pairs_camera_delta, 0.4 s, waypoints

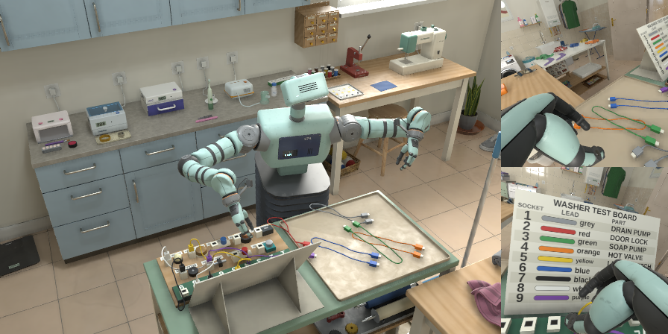R 2 226 1738, 54 73 42, -10 55 -83, 16, tips 12 20 104, 13 59 105, 6 36 62. L 589 -8 1944, -47 78 41, -16 -54 83, 16, tips 12 -20 105, 13 -59 105, 5 -37 62. Base. Camera 1320, -2 -84 -55

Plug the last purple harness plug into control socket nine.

R: position x=+1 y=+0 z=+0 thumb thumb_x=+0 thumb_y=+0 thumb_z=+0 index index_x=-1 index_y=+1 index_z=+0 middle middle_x=+0 middle_y=+0 middle_z=+0 | L: position x=+1 y=+1 z=+0 rotation rx=+0.0 ry=+0.0 rz=+0.0 thumb thumb_x=+0 thumb_y=+0 thumb_z=+0 index index_x=-1 index_y=+0 index_z=+0 middle middle_x=+0 middle_y=+1 middle_z=+0 | base forward=-18 left=+108 turn_left=-0.3
